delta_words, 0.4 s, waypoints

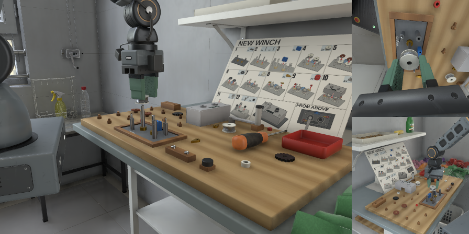R -79 97 651, 0 100 0, 59 0 81, 34. Camera 219, 0 24 97, 100 0 0

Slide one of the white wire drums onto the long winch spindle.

R down 8 close 34
